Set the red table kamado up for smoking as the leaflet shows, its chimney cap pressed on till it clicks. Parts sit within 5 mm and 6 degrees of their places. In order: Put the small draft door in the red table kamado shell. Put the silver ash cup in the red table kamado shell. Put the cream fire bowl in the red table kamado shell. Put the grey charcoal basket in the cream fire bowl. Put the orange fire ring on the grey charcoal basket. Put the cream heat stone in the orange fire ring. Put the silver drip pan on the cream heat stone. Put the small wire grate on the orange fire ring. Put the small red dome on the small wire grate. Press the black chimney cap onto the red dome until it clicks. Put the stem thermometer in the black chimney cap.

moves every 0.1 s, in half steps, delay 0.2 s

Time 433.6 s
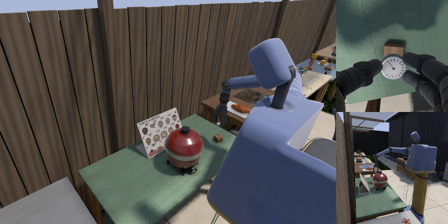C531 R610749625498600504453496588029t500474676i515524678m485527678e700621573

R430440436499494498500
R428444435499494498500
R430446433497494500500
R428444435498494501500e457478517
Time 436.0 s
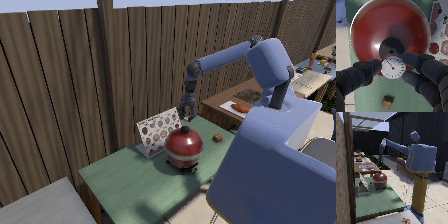C531 R535699556498600502434497575029t500474676i515524678m485527678e636580582

Rt500509497
R497508497502498499500
R496526495503498497500
R496534495503498497500
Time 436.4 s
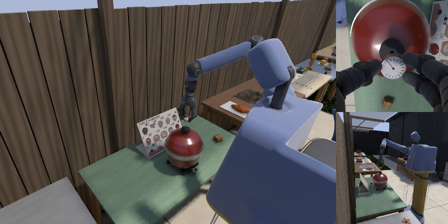C531 R535699556498600502434497575029t500474676i515524678m485527678e635580583

R497528497e487512503
R500522497
R502520496
R502524496
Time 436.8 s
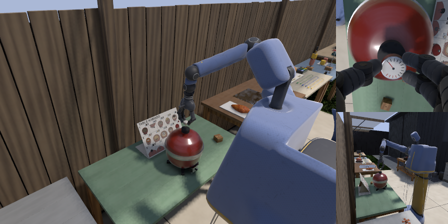C531 R534705556499600503433497574029t500474676i515524678m485527678e631582583

R500530497
R497532497
R499528496
R499516496t500504499i500497499m500496499
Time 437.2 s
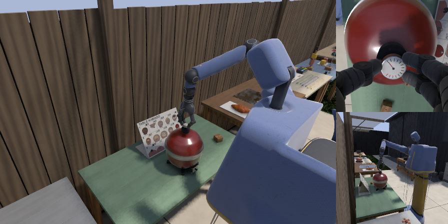C531 R534713556499600504433497574029t500474676i515524678m485527678e629587585

R500504497t500501500i500499500m500499500
Rt500499500i500502500m500502500
Rt500497500i500503500m500503500
Rt500496500i500505500m500504500
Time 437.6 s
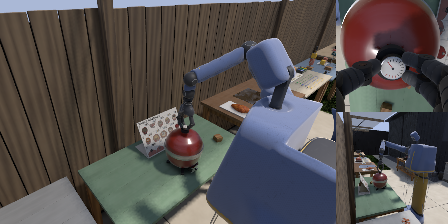C531 R534716556499600504433497574030t500473676i515524678m485527678e629589585

Rt500492500i500511501m500509500
Rt500490500i500514501m500512501
Rt500493500i500514501m500512501
Rt500497500i500508500m500504500
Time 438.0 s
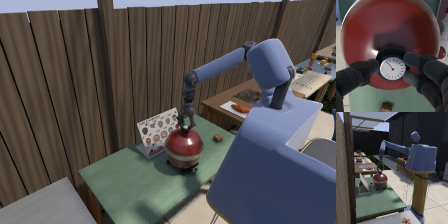C531 R534716556499600504433497574041t500467677i515529677m485532678e629589585

Ri500501500m500499500
Ri500497500m500497500
Rm500497500
hold
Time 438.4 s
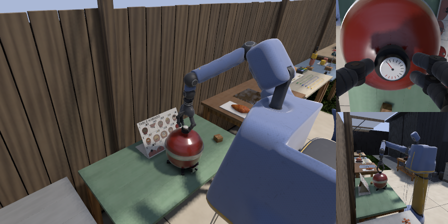C531 R534716556499600504433497574054t500462677i515539678m485539678e629589585

hold
R502478499t500496500i500504500m500504500
R507458499t500487500i500513500m500513500e521478494
R529446504504498505500t500482500i500519500m500518500e555474491
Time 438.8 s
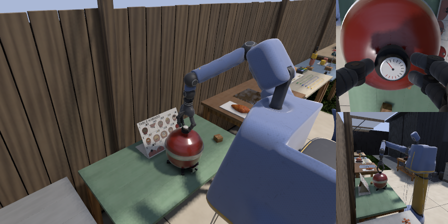C531 R534716556499600504433497574052t500462677i515537678m485537678e630588585

R554446510509498508500t500485500m500515500
R578458519512498511500i500509500
R591474526511498514500
R594484526511498514500e650534481
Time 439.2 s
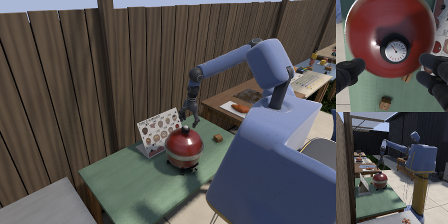C531 R540706558496600507432492573083t500446677i515552678m485552678e641584583

R590486525512496511500e643534473
R583484523512496511500e637546465
R579484521512498511500e639554459
R579486521510498510500
